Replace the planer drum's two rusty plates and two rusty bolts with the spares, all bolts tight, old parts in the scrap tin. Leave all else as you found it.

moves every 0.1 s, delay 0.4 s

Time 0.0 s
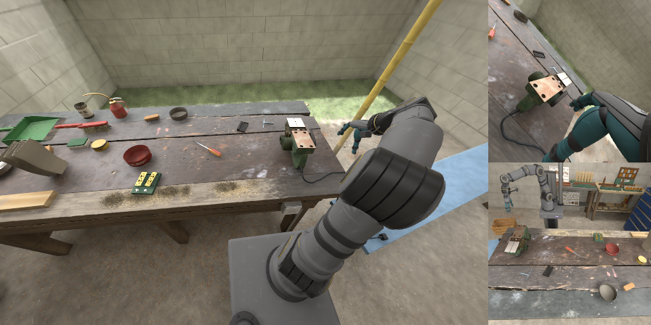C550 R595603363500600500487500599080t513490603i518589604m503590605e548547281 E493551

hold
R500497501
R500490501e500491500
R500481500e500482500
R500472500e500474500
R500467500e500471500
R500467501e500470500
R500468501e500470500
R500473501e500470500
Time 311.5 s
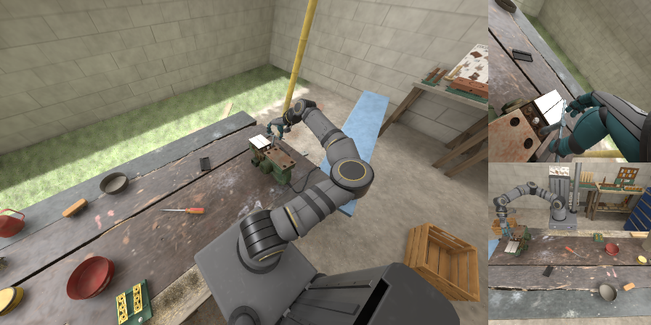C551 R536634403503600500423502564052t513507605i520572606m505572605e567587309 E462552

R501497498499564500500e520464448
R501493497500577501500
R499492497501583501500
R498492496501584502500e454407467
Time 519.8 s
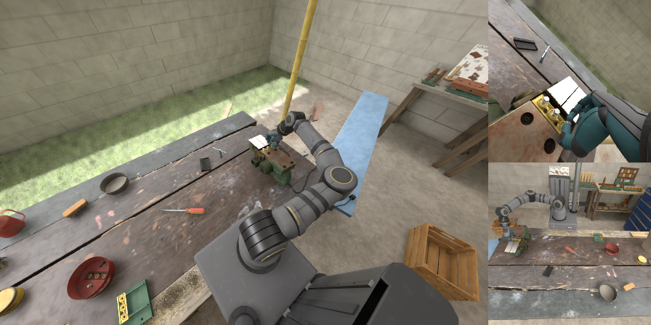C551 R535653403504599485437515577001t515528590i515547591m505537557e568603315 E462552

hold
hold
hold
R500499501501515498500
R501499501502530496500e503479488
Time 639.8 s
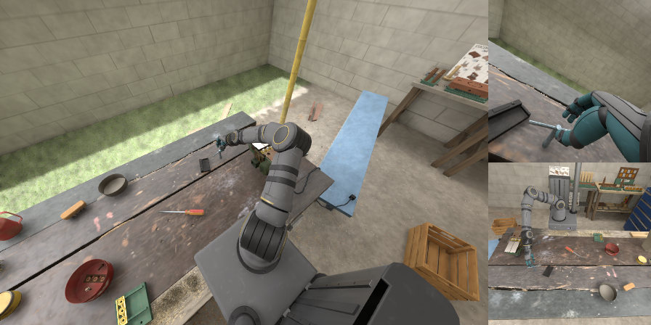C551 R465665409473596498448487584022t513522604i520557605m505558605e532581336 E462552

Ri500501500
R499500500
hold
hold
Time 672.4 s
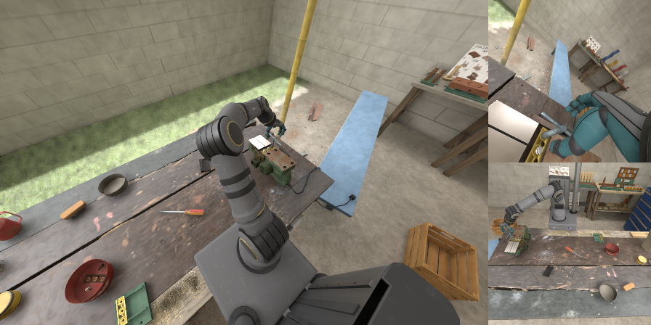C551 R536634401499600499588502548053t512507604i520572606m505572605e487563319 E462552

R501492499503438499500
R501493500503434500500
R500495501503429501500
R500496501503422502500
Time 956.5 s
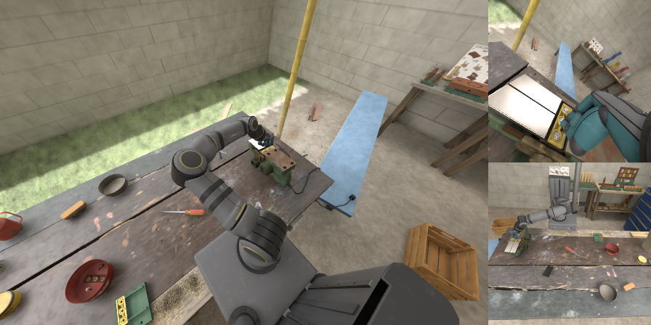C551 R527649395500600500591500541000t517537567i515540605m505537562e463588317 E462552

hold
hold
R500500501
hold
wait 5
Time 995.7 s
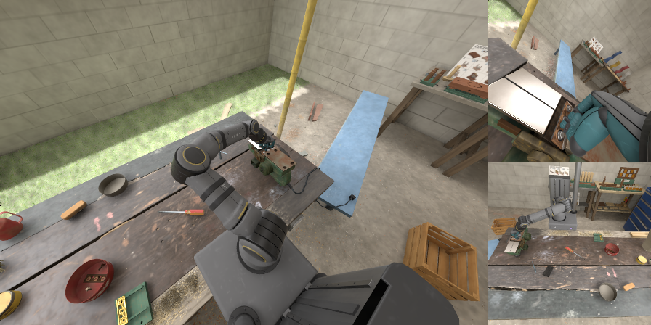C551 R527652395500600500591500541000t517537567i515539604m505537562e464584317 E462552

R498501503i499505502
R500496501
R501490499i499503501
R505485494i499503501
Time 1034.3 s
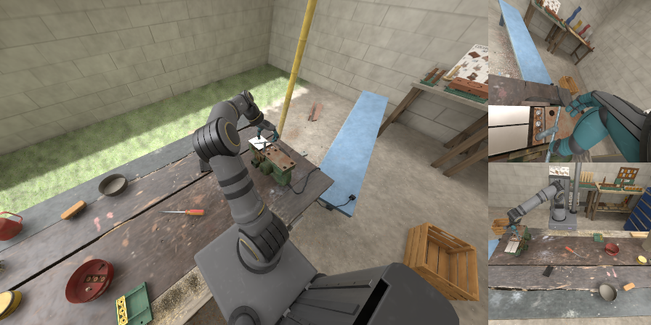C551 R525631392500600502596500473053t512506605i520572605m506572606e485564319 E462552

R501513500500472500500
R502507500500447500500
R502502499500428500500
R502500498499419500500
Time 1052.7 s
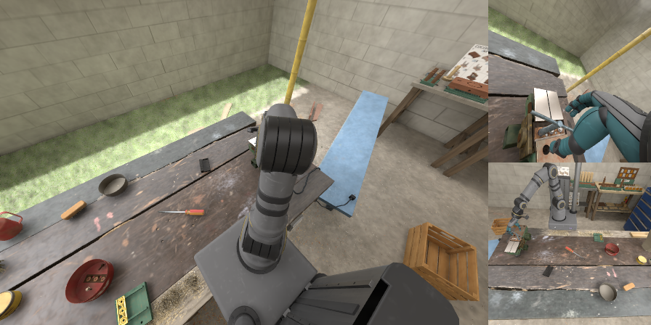C551 R525632392499600498525502597053t512506605i520572605m506572606e516547299 E462552

R499497501500583496500
R497498500500585497500
R495499500499586497500
R495501500499583498500
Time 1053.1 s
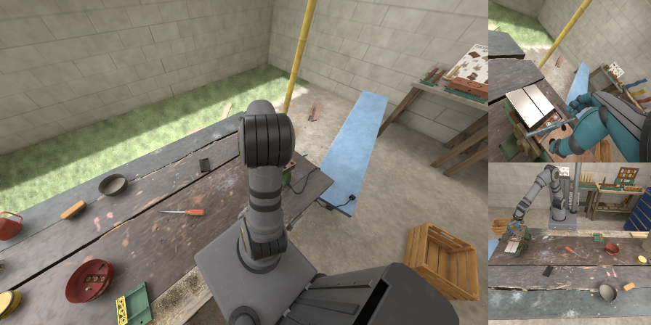C551 R525632392497600499578503562053t512506605i520572605m506572606e509548303 E462552

R495505500498563499500
R496510500498539500500
R498514499
R499517499
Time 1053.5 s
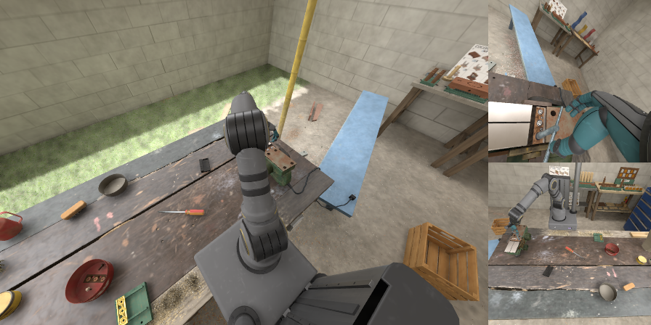C551 R525631392499600501598501479053t512506605i520572605m506572606e501557318 E462552

R500514500
R500509500
hold
hold
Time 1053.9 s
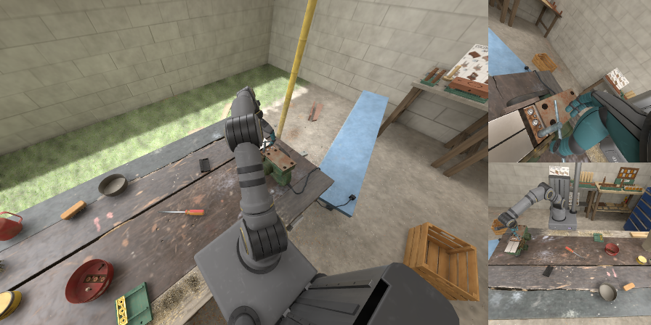C551 R524634392500600500580500439053t512506605i520572605m506572606e500568329 E462552

hold
R501500500500475500500
R502500500500450500500
R502499499500428500500
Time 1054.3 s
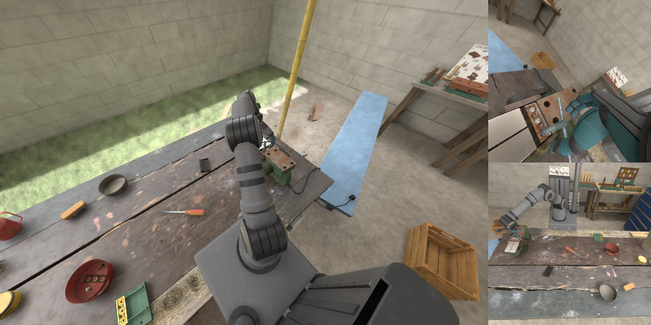C551 R524636392500600500579500439053t512506605i520572605m506572606e500569331 E462552

R501499499500419500500
R501499499500415499500
R500500500500415500500
R499500500500418500500
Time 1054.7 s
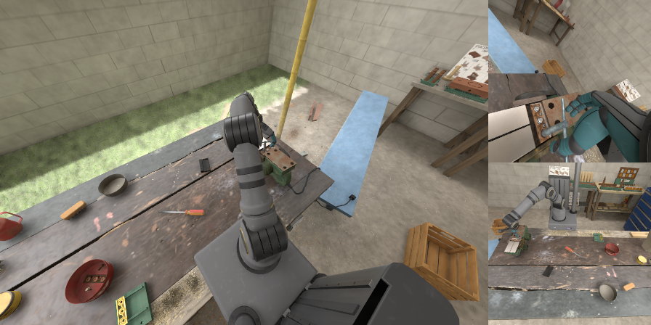C551 R525637392500600500592500461053t512506605i520572605m506572606e499566327 E462552

R499500500500423500500
R499499500500431500500
R501498501501441500500
R502498502502449500500
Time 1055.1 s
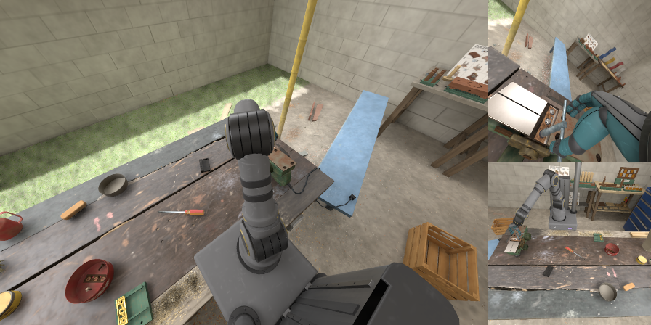C551 R525637393499600499589501545053t512506605i520572605m506572606e503553312 E462552

R503498503502455500500
R503498503502456500500
R502498504502453500500e543506501
R500497504502450501500e548510504
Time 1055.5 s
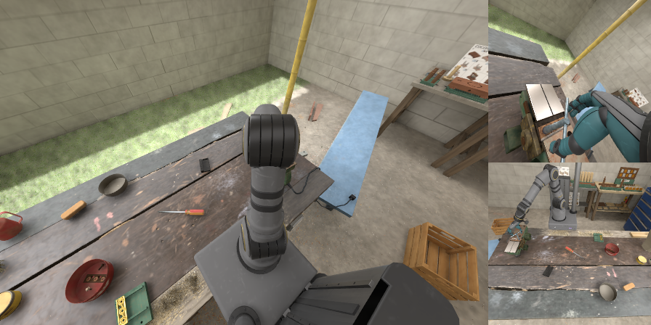C551 R525637392499600497538503592053t512506605i520572605m506572606e511548302 E462552

R499496505502445502500e553516508
R499495505502435502500
R498495505502426502500
R499496504501419502500
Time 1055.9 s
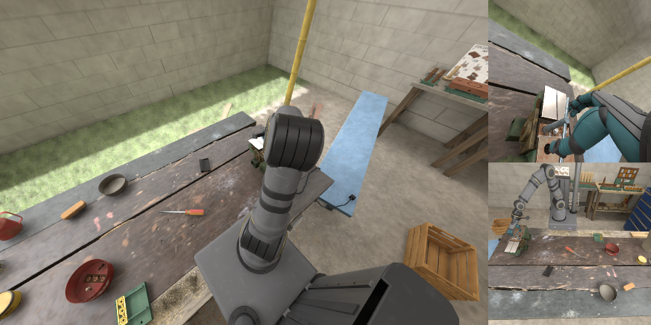C551 R525638392501600497492503600053t512506605i520572605m506572606e520548302 E462552

R500498502501423502500
R501500501500444502500
R502500500500475502500
R501499500500516501500
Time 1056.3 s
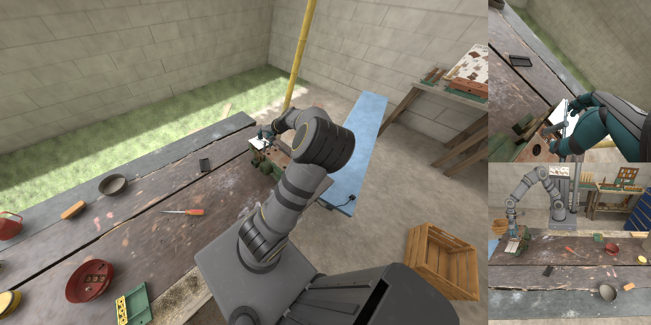C551 R524637394502600499432502573053t512506605i520572605m506572606e536554306 E462552

R501497499500549500500
R501494498500571500500
R502492497500578500500
R503492497500573500500
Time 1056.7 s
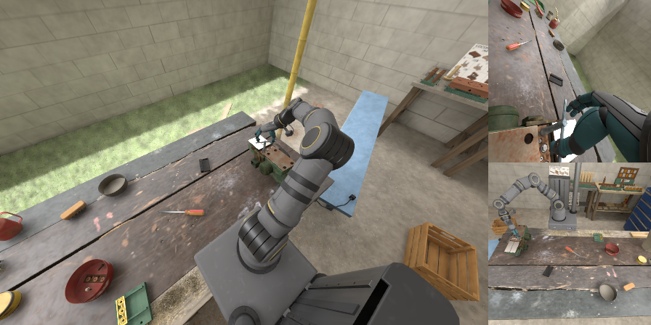C551 R524636394500600500404500527053t512506605i520572605m506572606e545565316 E462552

R503492497500566500500
R502492498501559500500
R500491499501553500500
R499491500502549500500
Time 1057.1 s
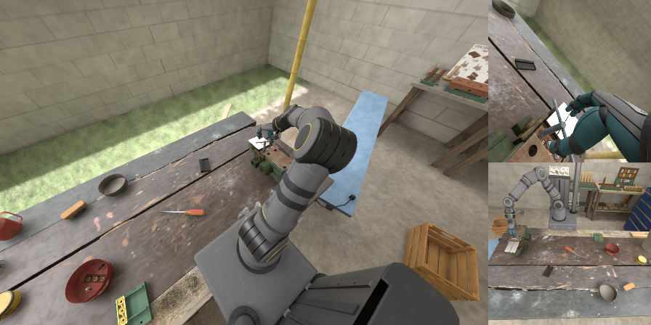C551 R525635394501600499441501581053t512506605i520572605m506572606e537555306 E462552

R498491501502546499500
R499492501501548499500e472498501
R499494501501554499500e474501508
R500495501501562498500
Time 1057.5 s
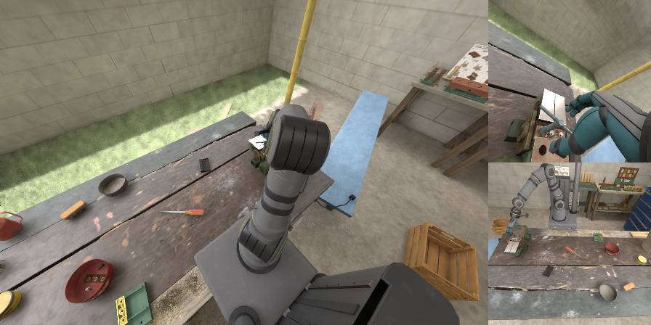C551 R526633393500600498500502600053t512506605i520572605m506572606e522548300 E462552

R500496501501571497500
R500497501501579496500
R499498501500583496500
R498499501499585497500
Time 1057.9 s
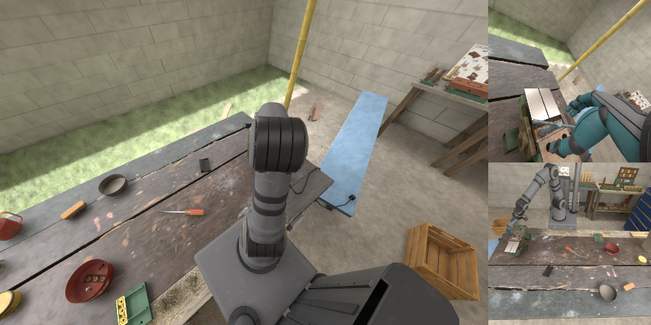C551 R525632392497600498549503587053t512506605i520572605m506572606e513547299 E462552

R496499500499586498500
R496500500499584498500
R495504499498566499500
R496509499498541499500
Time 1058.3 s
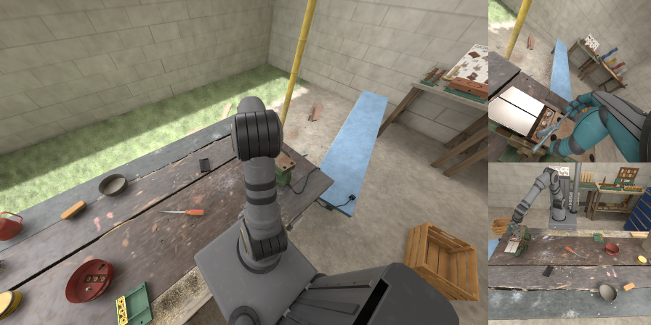C551 R525631392498600500597502526053t512506605i520572605m506572606e506551309 E462552

R497514499
R499517499499505500500
R500515500499482500500
R501509500499456500500
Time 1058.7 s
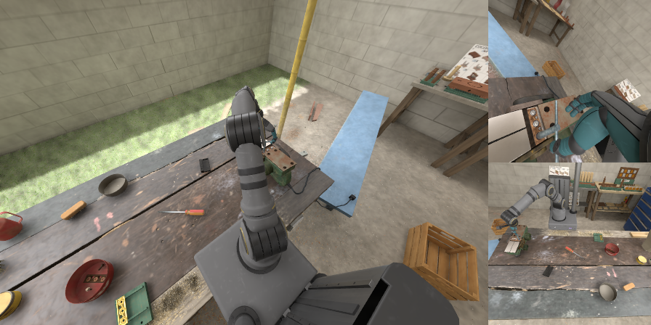C551 R524631392500600501585501447053t512506605i520572605m506572606e501564326 E462552

R502504500500434500500
R502500499500422500500e511454447
R502500499500416500500
R501500500500414500500
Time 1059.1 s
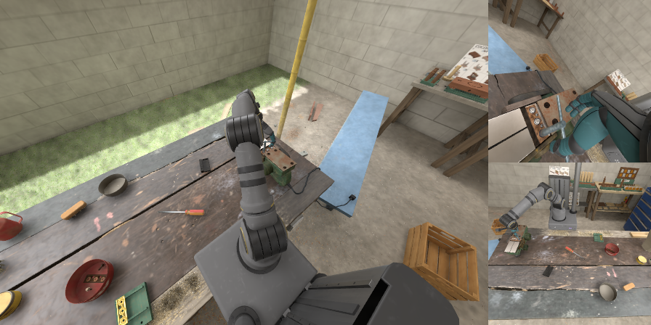C551 R524636392500600500584500446053t512506605i520572605m506572606e500568329 E462552

R500500500500417500500
R499500500500422500500
R499499500500429500500
R500498501501439499500
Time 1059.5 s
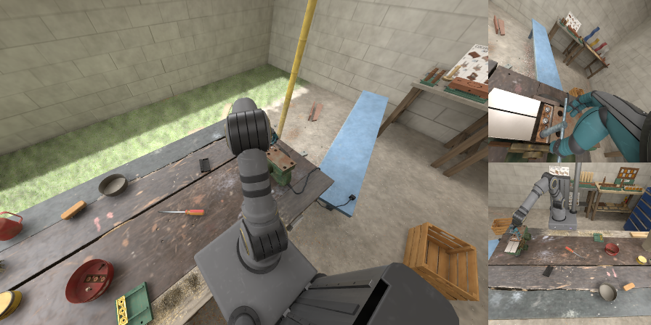C551 R525637393499600500598501520053t512506605i520572605m506572606e502556317 E462552

R501498502502448499500
R502498503502454499500
R503499503502456500500
R503498503501454500500
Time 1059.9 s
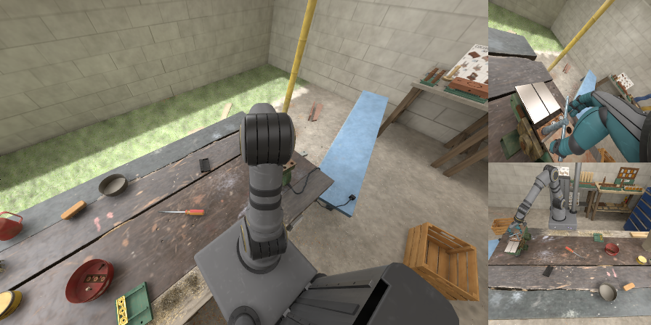C551 R525637392499600498553503584053t512506605i520572605m506572606e510549304 E462552

R502497504501451501500e549510502
R500496504502446501500e552515506
R499495505502437502500
R498495505502427503500
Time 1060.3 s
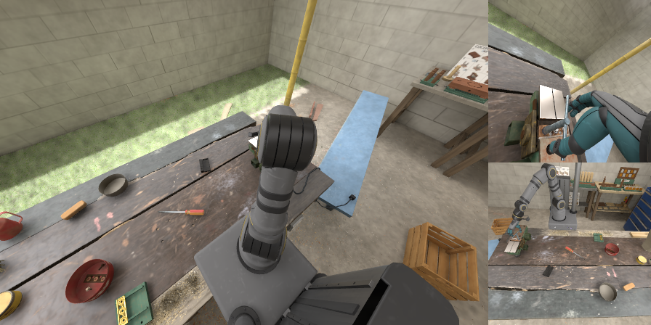C551 R525637392501600498507502600053t512506605i520572605m506572606e517548301 E462552

R498496504501419503500
R499498503501420503500
R501499501500439502500
hold
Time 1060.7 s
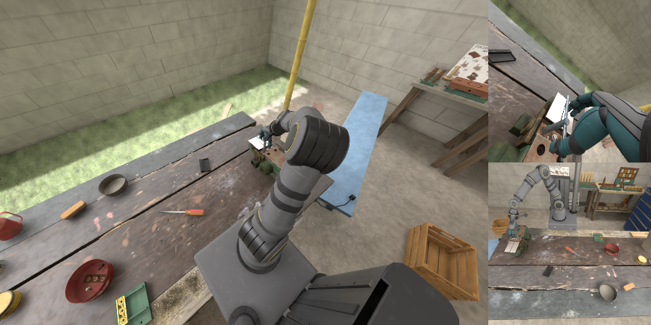C551 R525637393502600498452503588053t512506605i520572605m506572606e531551303 E462552

hold
hold
R500500500500498500500
hold
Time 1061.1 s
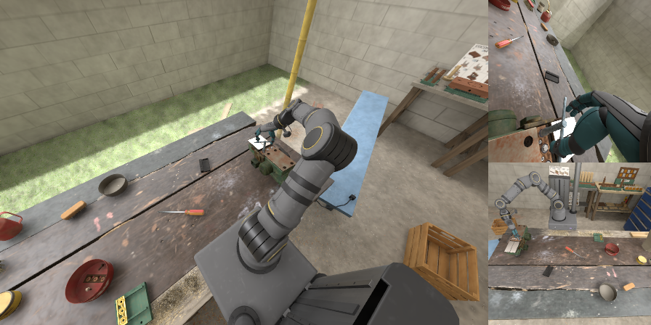C551 R524636394500600500405500530053t512506605i520572605m506572606e545564314 E462552

hold
R500499500500525500500
R500497500500550500500
R501494498500571500500
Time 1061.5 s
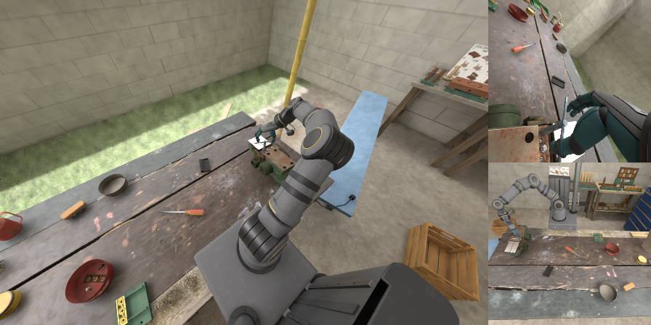C551 R524636394500600500402500522053t512506605i520572605m506572606e546567317 E462552

R502492497500579500500
R503492497500575500500
R503493498501567499500
R502492498501560499500
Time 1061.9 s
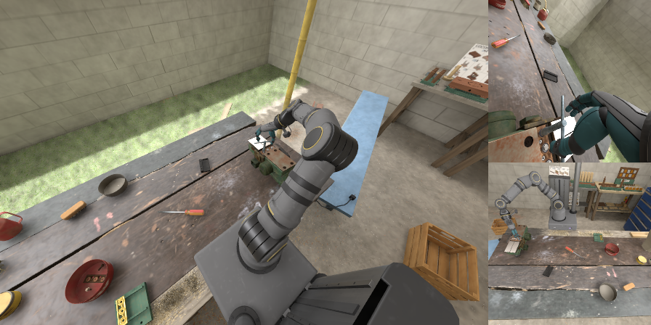C551 R524636394500600500412500547053t512506605i520572605m506572606e545563313 E462552

R500492499501554499500
R499491499502550500500
R498491500502547500500
R498492500502547500500e472498499
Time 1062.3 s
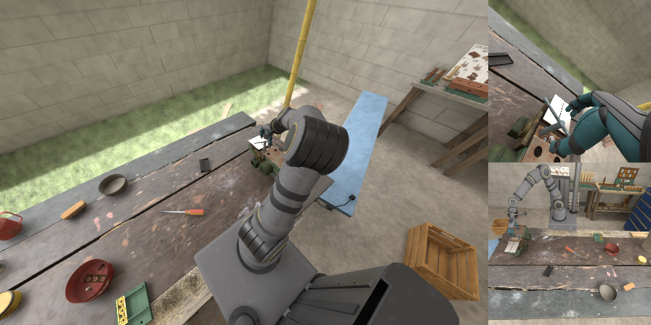C551 R525634393500600498469502595053t512506605i520572605m506572606e530550302 E462552

R499493501501553499500e474501506
R500495501501561498500
R500496502501570497500
R501497502501577496500
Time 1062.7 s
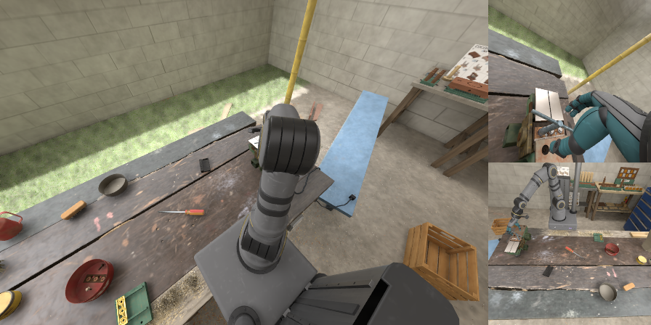C551 R525632392499600498521502598053t512506605i520572605m506572606e517547299 E462552

R499497501500582496500
R498498500500585497500
R496499500499586498500
R496500500499586498500
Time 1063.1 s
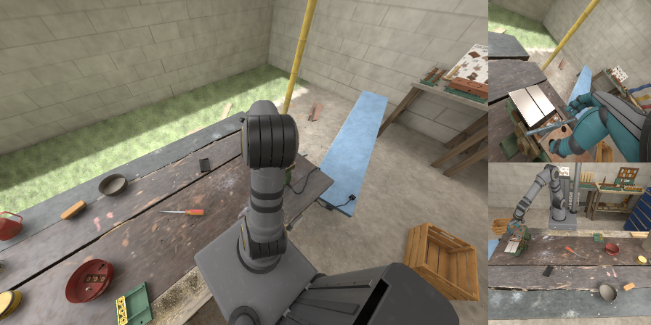C551 R525631392497600499574503567053t512506605i520572605m506572606e510548302 E462552

R495504500498570499500
R496508499498545499500
R497513499
R498517499
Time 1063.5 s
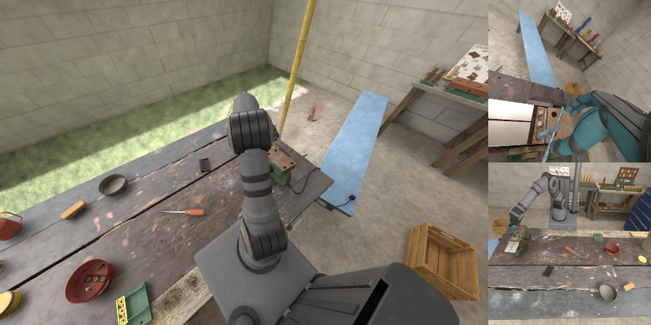C551 R525630392499600501599501485053t512506605i520572605m506572606e503556317 E462552

R500515499499488500500
R501511499499462500500e500477478
R502504500500438500500e504461460
R502501499500423500500
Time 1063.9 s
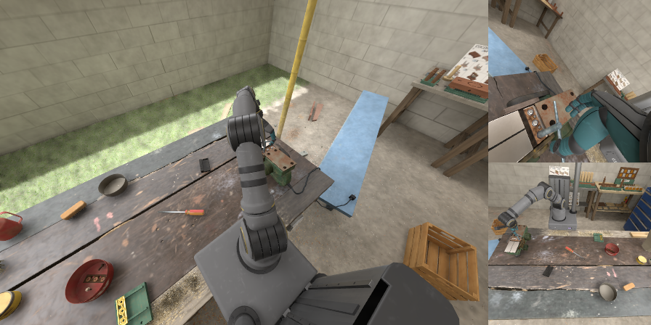C551 R524633392500600501580500440053t512506605i520572605m506572606e501567329 E462552

R501499500500416500500
R501500500500414500500
R500500500500416500500
R500500500500421500500
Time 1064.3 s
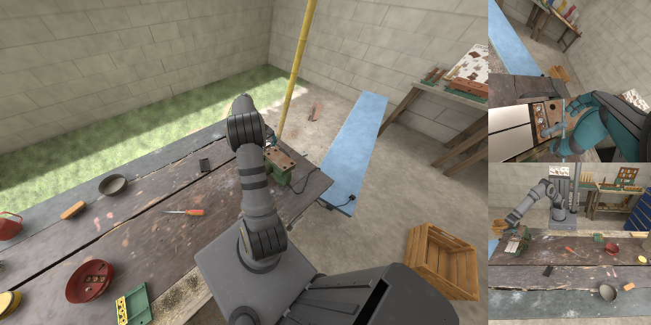C551 R525636392500600500596500473053t512506605i520572605m506572606e501563325 E462552

R499500500500427500500
R500499500501437500500
R501498501501447499500
R502497503502454499500
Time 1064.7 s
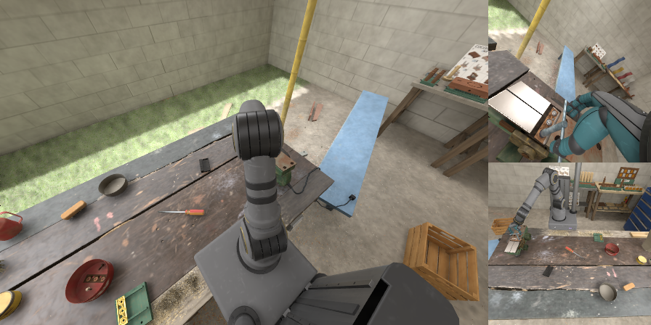C551 R525637393499600499583501556053t512506605i520572605m506572606e506551310 E462552

R503498503502456499500
R502498504501454500500
R502498504501451501500
R500497505501448502500e552514506
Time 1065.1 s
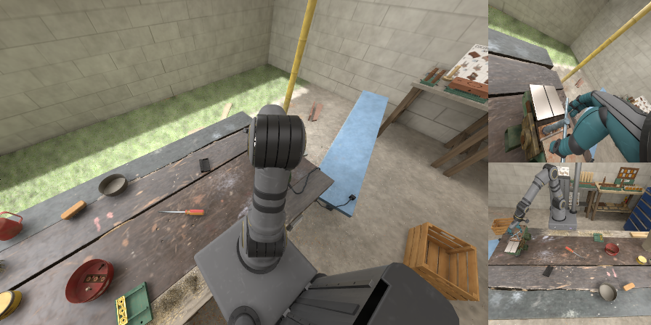C551 R525637392500600498531502595053t512506605i520572605m506572606e513548302 E462552

R499496505502439503500
R498495505502429503500
R499496504501421503500
R499497503501418502500
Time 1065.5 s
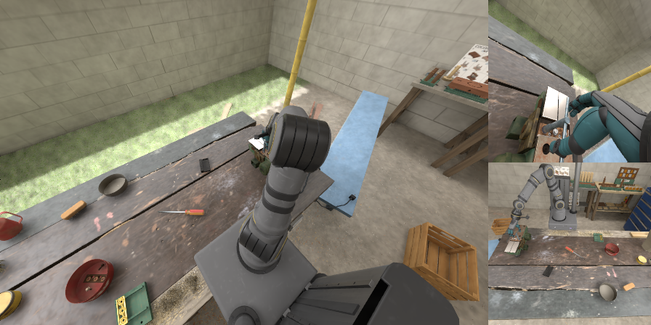C551 R525637392502600497484503599053t512506605i520572605m506572606e523548302 E462552

R501499501500435502500
R502501500500461501500
R502500500500501501500
R501498499500537500500
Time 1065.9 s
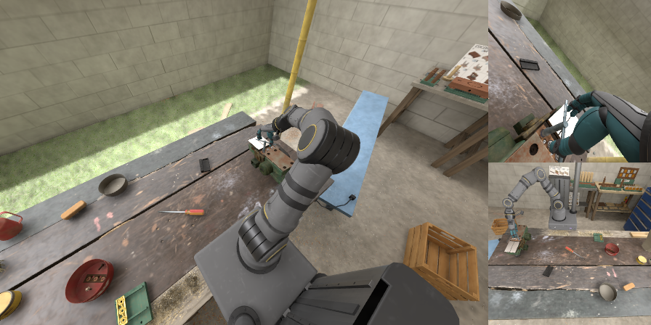C551 R524636394501600499423502563053t512506605i520572605m506572606e539556307 E462552

R501495499500564500500
R501492498500577500500
R502492497500576500500
R503492497501569500500
